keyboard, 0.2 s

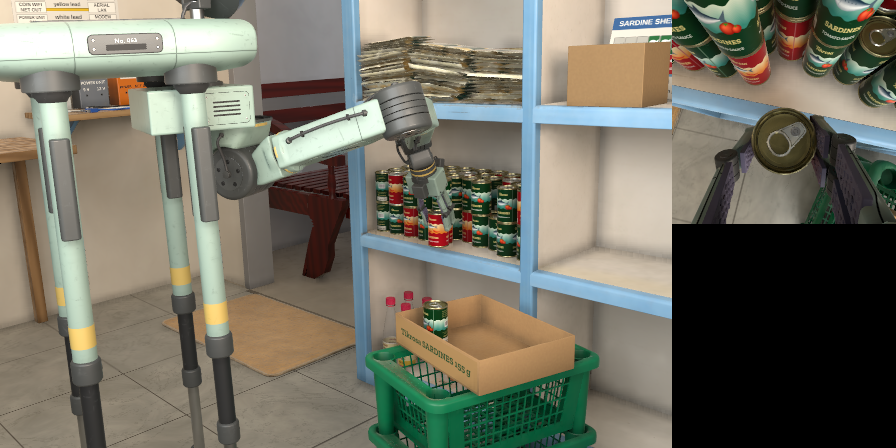R 239 421 1802, 26 90 35, 80 0 -60, 52. Base. Camera 984, -1 23 97, 100 5 0

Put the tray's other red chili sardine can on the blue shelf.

> d1 f2 w18 e1 x9
